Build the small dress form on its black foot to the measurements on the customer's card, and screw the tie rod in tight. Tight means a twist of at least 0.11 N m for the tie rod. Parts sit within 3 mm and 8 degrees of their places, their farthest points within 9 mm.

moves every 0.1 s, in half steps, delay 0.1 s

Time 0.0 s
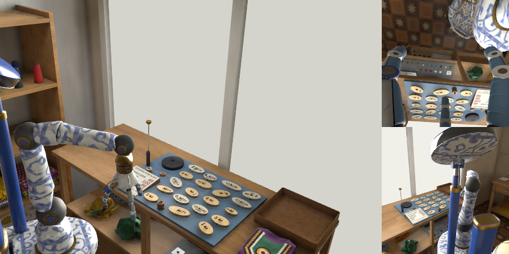C525 R447719526499600500453499588142t500418647i571541647m429541647e365651526

hold
R500494500
R500484500e500484500
R500468500e500466500
R500454500e500456500
R500448500e500456500
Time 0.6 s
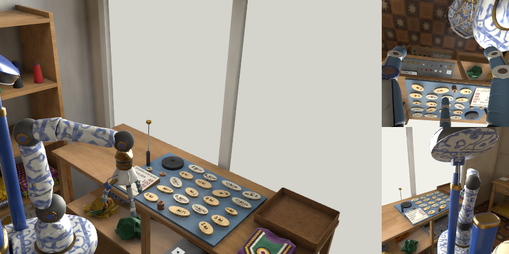C525 R447714526499600500453499588142t500418647i571541647m429541647e365647526

R500450500e500456500
R500454500e500456500
R500456500e500456500
R500456500e500456500
R500458500e500456500
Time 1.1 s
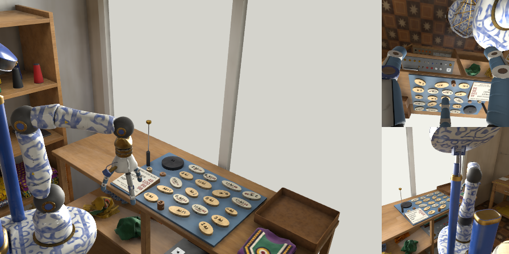C525 R446701526499600500453499588142t500418647i571541647m429541647e365636526

R500462500e500456500
R500472500e502460499
Re502478499
hold
hold
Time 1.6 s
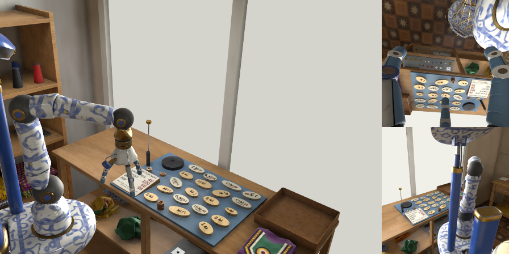C525 R446695526499600500453499588142t500418647i571541647m429541647e365626526

hold
hold
R500494500t500503500i498499500m502499500
R500492500t500508500i493496500m507496500
R500494500t500512500i490494500m510494500
Rt500510500i491495500m509495500
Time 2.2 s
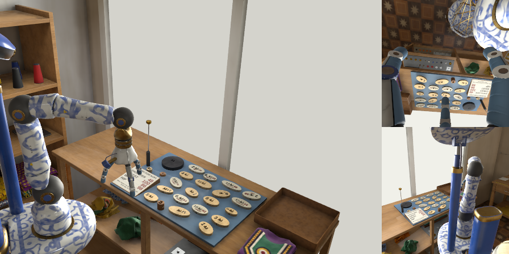C525 R446694526499600500453500588141t500422647i568539647m432539647e365626526

Rt500508500i491495500m509495500
Rt500506500i491495500m509495500
Rt500505500i491495500m509495500
Rt500506500i491495500m509495500
Rt500507500i491495500m509495500
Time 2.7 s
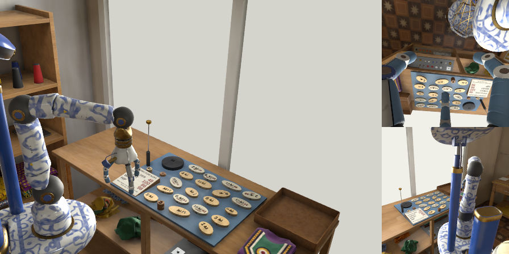C525 R446693526499600500453499588109t500436647i553531647m447531647e365626526

R503502501t500507500i491495500m509494500
R511520502500504500500t500508500i490494500m509494500
R529558504497512499500t500508500i490494500m510494500
R545606504495520498500t500508500i490494500m510494500
R549648505497528497500t500508500i489494500m511494500
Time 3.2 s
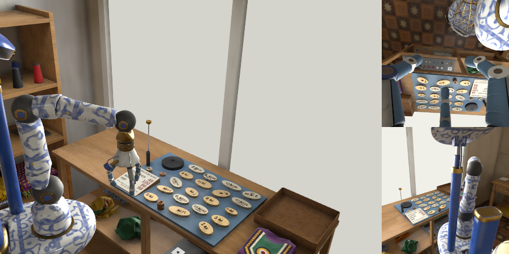C525 R449699527499600500457500590080t500447647i539523647m460523647e369626527

R539676500499534498500t500510500i494497500m506497500
R518684497499536498500t500512499i495497499m506497499e602512514
R497674497501536497500t500512499i496498499e594518500
R481644496503532497500t500502499i496497499m504498499e577520489
R476604499503524497500t500503499i491495498m509495498e556518489
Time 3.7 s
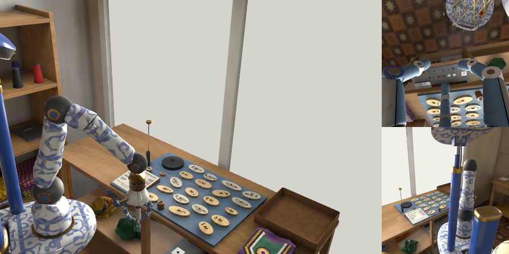C525 R456743527498600498485502599054t500463646i529517646m471517646e394628532

R483558500503514497500t500503500i499500500m501500500
R491522499
Rt500503501
Rt500501500i499499500m502499500
R500498500t500503499i493496498m507496498
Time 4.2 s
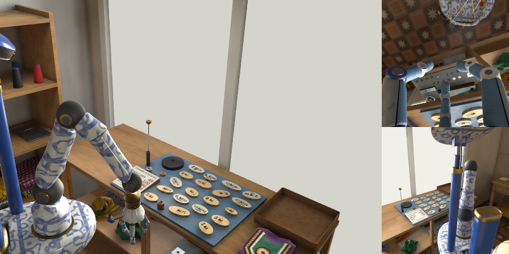C525 R452758526500600500497500600047t500467646i526516646m474516646e402631530

Rt500501500i501500500m499500500
Ri503501501
B502500503
Rm498501501 B508502510
B517504521
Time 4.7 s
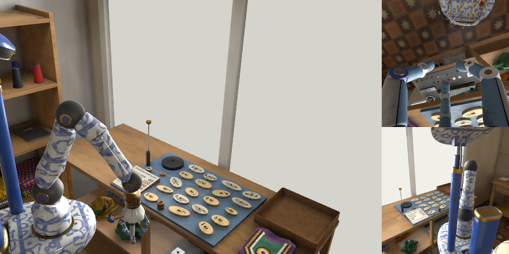C525 R452758527500600500497500600046t500469646i526515646m474515646e402631530

B526506531
B532507539
B537508545
B541510551
B543511554
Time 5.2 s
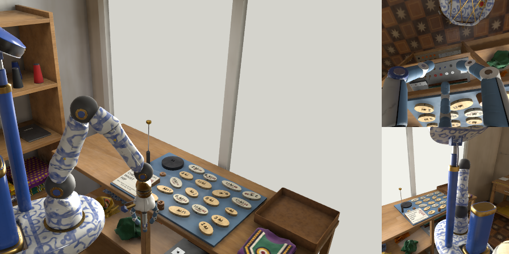C525 R462758547500600500485500599047t500468646i527515647m473516647e412631545

B544511554
B542510551
B538509547
B533508542
B528506535
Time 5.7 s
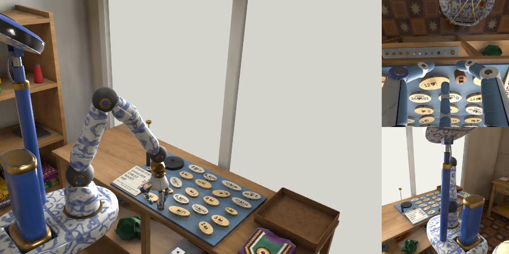C525 R473758582500600500466500594047t500468646i527515647m473516647e423631570

B521504525
B512502514
hold
hold
hold
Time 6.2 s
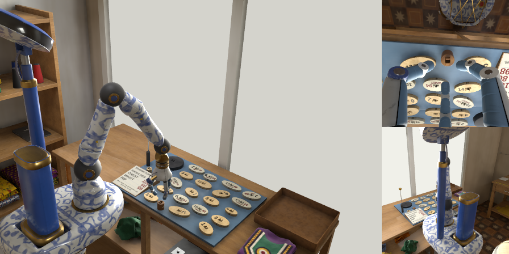C525 R475758597500600500459500591047t500469646i527515647m473516647e427631581

hold
R499508503
R498518501
R497534503500498500500
R496546506
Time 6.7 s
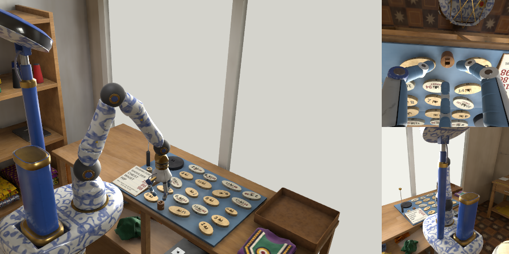C525 R475760597500600500459500591047t500469646i527515647m473516647e428631582

R498550505500498500500
R497548503
R498538501
R500524500
R500512500
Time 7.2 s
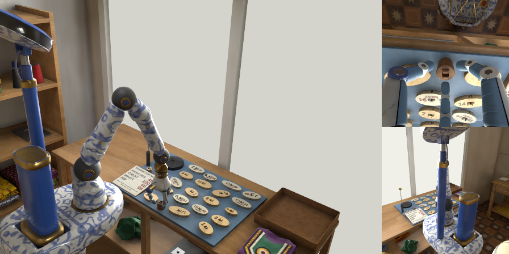C525 R474772598500600500458500591047t500469646i527515647m473516647e438636586

hold
hold
hold
Rt500505500i495497500m505497500
Rt500511500i490494500m510494500
Rt500512500i489494500m511494500
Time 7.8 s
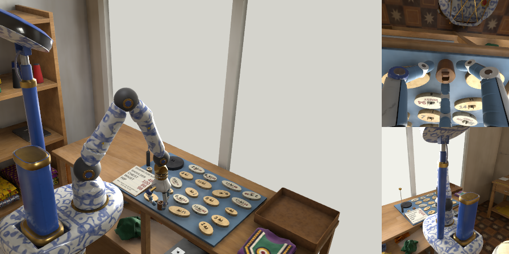C525 R474773598500600500458500591045t500470646i526515647m474515647e439637586

Ri493496500m507496500
Rt500501499i496497498m503498498
Rt500503497i493495495m505497496
R500494500i494496496
R500478500t500503498i496497497m503499498
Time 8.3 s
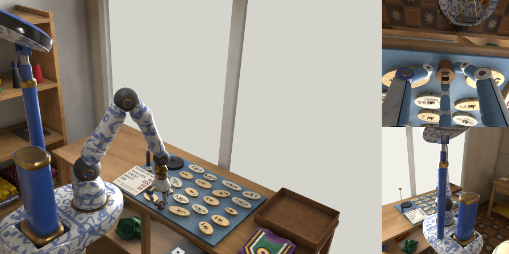C525 R474773598500600500458500591030t500476647i520511647m481511646e439637586

R501460514500504500500
R502444538500514500500
R506444571500526500500m503499499
R509460600502540499500
R512478620503552501500t500504499i495496498m504498499
